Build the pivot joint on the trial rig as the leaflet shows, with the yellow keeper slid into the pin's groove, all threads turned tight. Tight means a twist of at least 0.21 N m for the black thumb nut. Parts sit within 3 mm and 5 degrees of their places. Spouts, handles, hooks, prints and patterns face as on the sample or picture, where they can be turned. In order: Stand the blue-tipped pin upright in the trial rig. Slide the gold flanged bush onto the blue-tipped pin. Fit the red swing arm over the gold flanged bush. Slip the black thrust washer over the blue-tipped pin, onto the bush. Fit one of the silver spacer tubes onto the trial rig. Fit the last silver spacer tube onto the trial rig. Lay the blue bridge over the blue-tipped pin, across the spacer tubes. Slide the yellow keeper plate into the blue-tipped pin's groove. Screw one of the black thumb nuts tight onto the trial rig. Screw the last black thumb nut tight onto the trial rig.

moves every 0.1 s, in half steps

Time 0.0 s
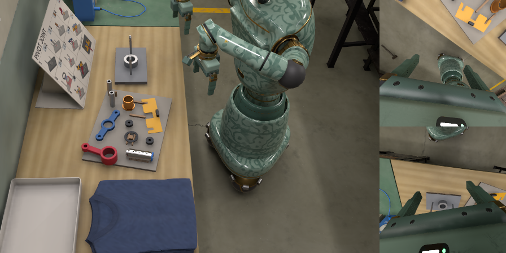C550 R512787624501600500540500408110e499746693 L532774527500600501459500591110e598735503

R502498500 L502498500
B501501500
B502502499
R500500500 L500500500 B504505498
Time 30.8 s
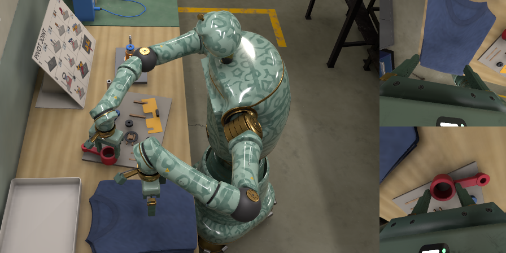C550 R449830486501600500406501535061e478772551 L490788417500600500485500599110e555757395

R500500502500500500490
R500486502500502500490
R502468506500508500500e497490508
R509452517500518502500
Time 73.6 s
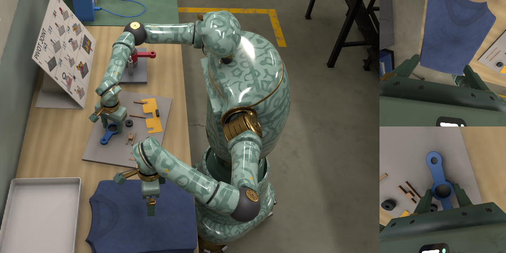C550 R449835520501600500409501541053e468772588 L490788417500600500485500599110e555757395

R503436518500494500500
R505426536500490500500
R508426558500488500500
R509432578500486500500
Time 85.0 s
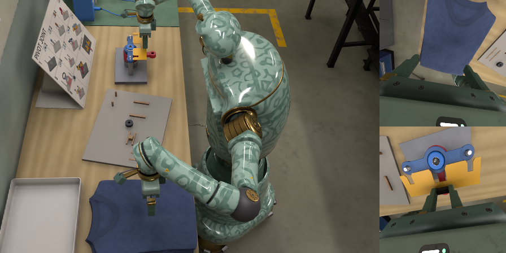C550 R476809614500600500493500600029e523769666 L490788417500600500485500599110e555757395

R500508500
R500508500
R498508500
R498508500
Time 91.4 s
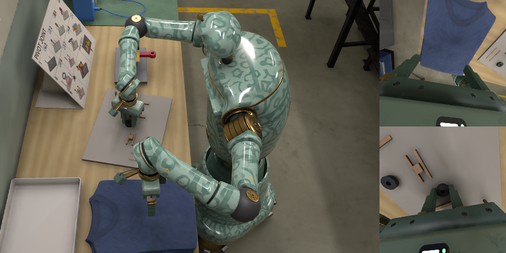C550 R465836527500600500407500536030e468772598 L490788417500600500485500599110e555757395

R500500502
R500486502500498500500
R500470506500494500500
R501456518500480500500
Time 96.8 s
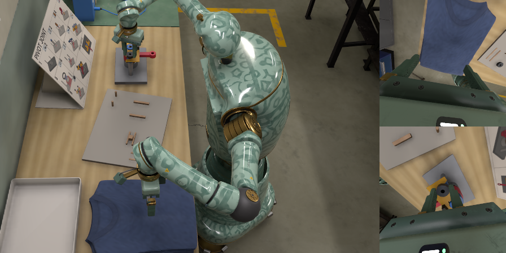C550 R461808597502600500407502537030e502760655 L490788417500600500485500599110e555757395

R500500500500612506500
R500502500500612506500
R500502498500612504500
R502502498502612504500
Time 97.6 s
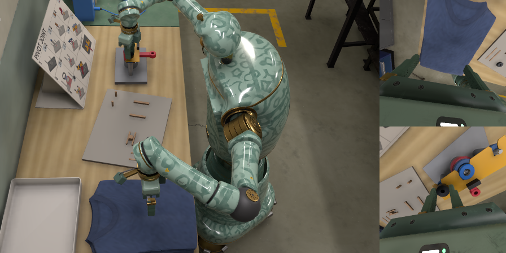C550 R461809597500600500541500591030e501765655 L490788418500600500485500599110e554757395

R502502498500612502500
R502502498500612500500
R502500498500612500500
R502500496500612500500
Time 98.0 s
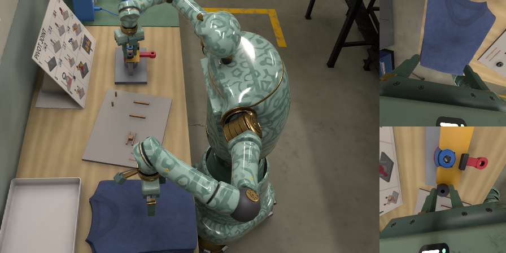C550 R461809597500600500594500533030e501768655 L490788417500600500485500599110e554757395

R502502496498612500500
R502502496498612502500
R502502496498612502500
R502502496498610502500
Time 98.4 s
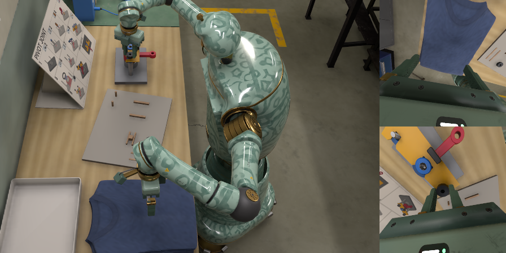C550 R461809597500600501589500454030e500770655 L490788418500600500485500599110e554757395

R502500496498610502500
R502500496498602502500
R502500496498564502500
hold
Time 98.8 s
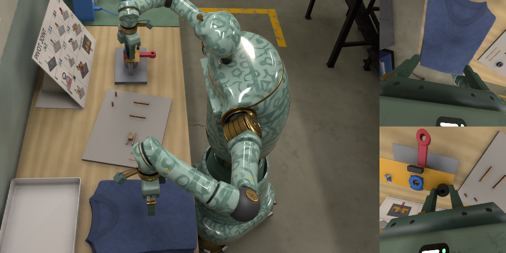C550 R461809597500600500549500413030e499773654 L490788418500600500485500599110e554757395

hold
R502498500500500500500
hold
hold
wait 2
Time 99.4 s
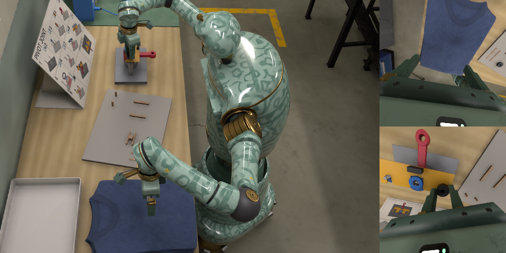C550 R461809597500600500549500413030e499773654 L490788417500600500485500599110e555757395

R502500498500452502510
R502500496500406502508
R502500498500384500500
R500500500500384500500
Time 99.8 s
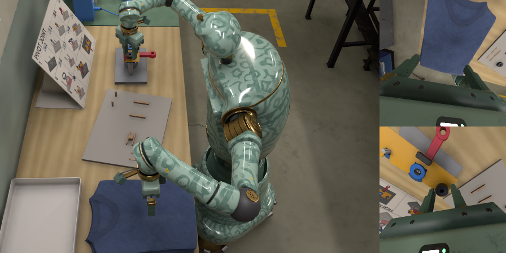C550 R462809597500600500586500450038e500772654 L490788417500600500485500599110e555757395

R500498500502384500500
R500498500502384500500
R502498500502384500500
R500500502500384500500
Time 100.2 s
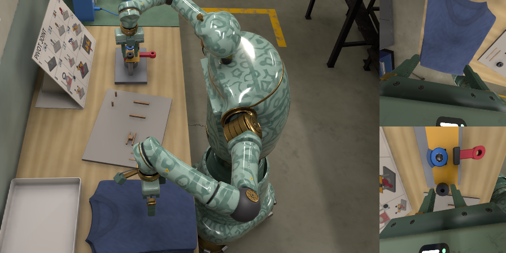C550 R461809597500600500595500531038e500769655 L490788417500600500485500599110e554757395

R500500502500384500500
R500498500502384500500
R502498500502384500500
R502498500502384500500
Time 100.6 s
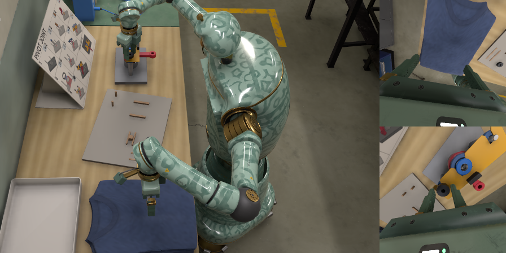C550 R461809597500600500541500591038e501767655 L490788417500600500485500599110e554757395

R502498500500384500500
R500500500500384498500
R500500500502384500500
R500498500502384500500e504482502
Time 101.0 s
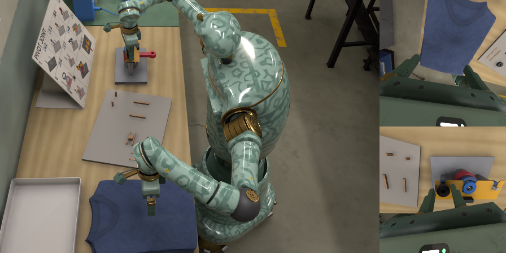C550 R461809597500600500459500591038e501766655 L490788417500600500485500599110e554757395

R502498502502384500500
R500498502500386500500
R502500500500386498500
R500498500502384498500
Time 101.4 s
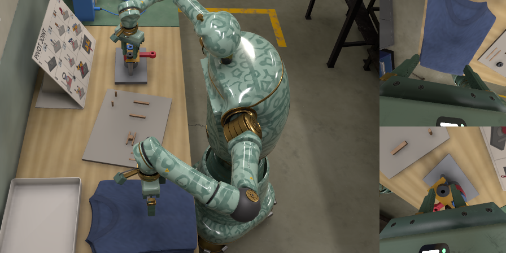C550 R461809597500600500405500532038e502763655 L490788417500600500485500599110e554757395

R500498500502384500500
R500498500500384500500
R502500502500384498500
R502500502502384498500
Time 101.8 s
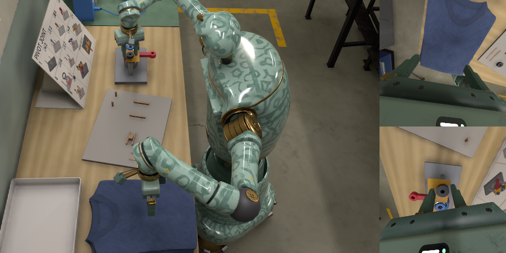C550 R461809597500600500413500450038e502762655 L490788417500600500485500599110e554757395

R500498500502384500500
R500498500502384500500
R502498500502384500500
R502500500502392498462
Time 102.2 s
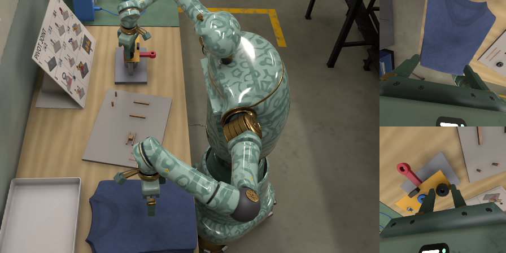C550 R461809597500600500479500402038e502760655 L490788417500600500485500599110e554757395

R502500500500434498500
R500500500500488500500e504494500
R500500500500548500500
R500500500498592500500
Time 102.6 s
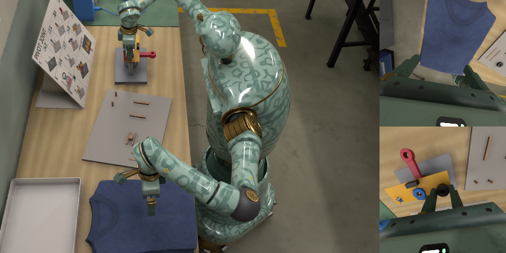C550 R462809597500600500494500400030e503759655 L490788417500600500485500599110e554757395

R500500500498612502500
R500500498498616502500
R500500498498616502500
R500500498498616504500
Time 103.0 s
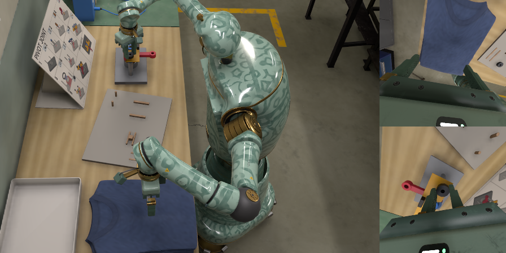C550 R461809597501600501422501437030e502761655 L490788417500600500485500599110e554757395

R500500498498616504500e502506504
R500500498498616504500
R500500498498614504500
R500500498498614506500
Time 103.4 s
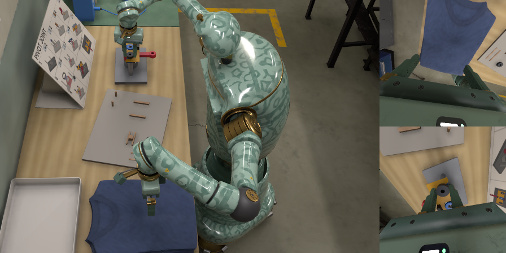C550 R461809597502600501401502515030e501762655 L490788418500600500485500599110e554757395

R502500498498616506500
R502500498500616506500
R502500498500616506500
R502500498502616506500e502506504
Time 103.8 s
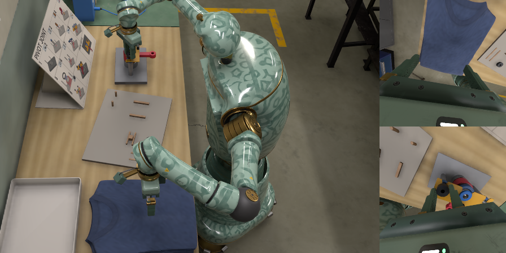C550 R461809597502600499445502584030e501765655 L490788418500600500485500599110e554757395

R502500498502616504500
R502500498502616504500
R502500498502616502500
R502500498502616502500
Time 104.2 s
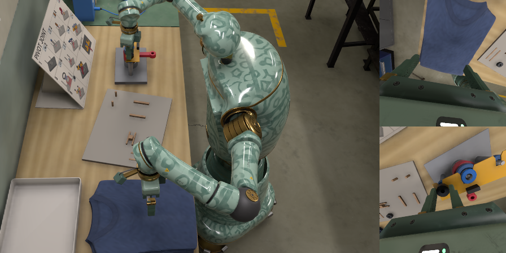C550 R461809597500600499526501597030e501767655 L490788417500600500485500599110e554757395

R502500498502614500500
R502500498500614500500e496504496
R502500496500616500500
R502500496500616500500
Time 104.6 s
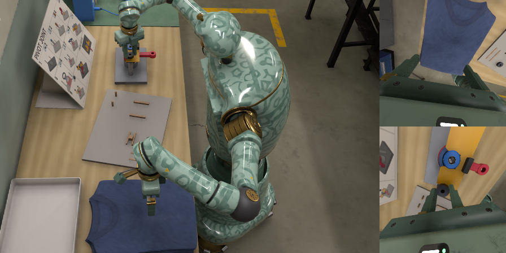C550 R461809597500600500583500555030e501769655 L490787417500600500485500599110e555757395

R502500496500616500500
R502500496498616500500
R502502496498616500500
R502502496498616500500
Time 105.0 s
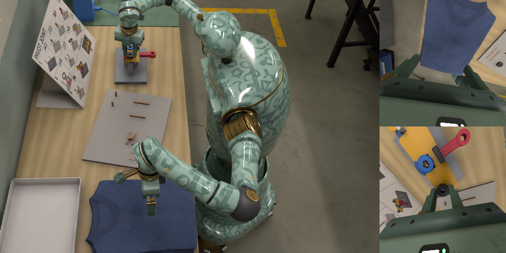C550 R461809597500600501593500465030e500771654 L490788418500600500485500599110e554757395

R502502496498616500500
R502502496498608502500e500508500
R502502496498568502500
R502502496498526502500
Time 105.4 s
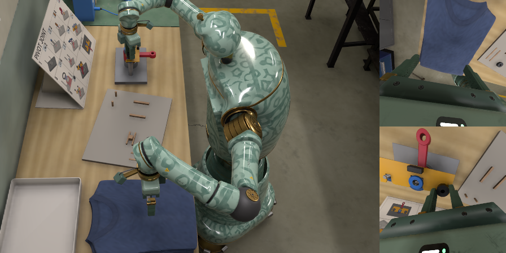C550 R461809597500600501548500412030e499773654 L490788418500600500485500599110e555757395

hold
hold
R500498500500500500500
hold
hold
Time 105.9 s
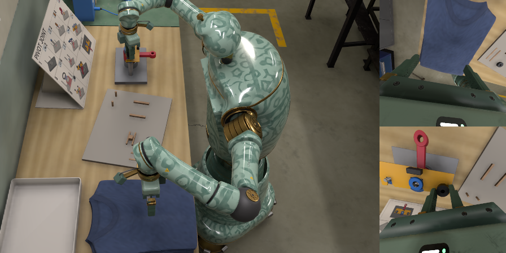C550 R461809597500600501546500411030e499773654 L490788417500600500485500599110e555757395

hold
R500500500500500500500
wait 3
R500500500500492500510
R502500498500452502508
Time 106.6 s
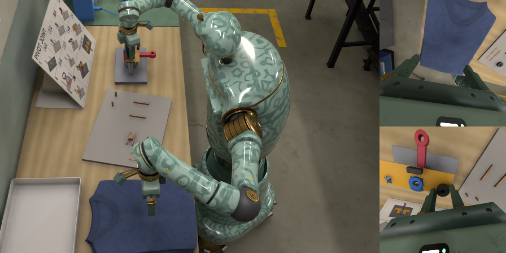C550 R461809597500600501550500414040e499773654 L490788417500600500485500599110e555757395

R502500496500410500500
R502500498500388500500
R500500500500384500500
R502500502500384500500
